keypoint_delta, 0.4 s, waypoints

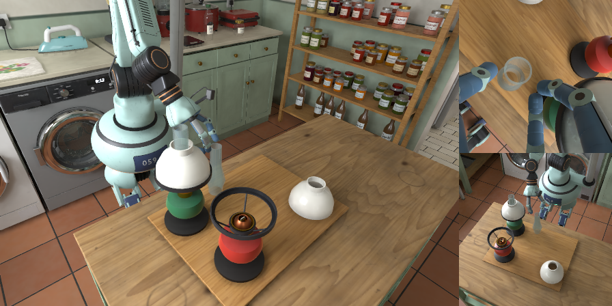R -51 445 654, 54 81 -24, -42 1 -91, 36, tips 0 -56 147, 9 5 147, -9 5 147. Base. Camera 633, 2 58 82, 100 -4 0

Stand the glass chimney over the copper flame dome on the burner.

R517536504497500494501499502t500500500i500500500m501500500
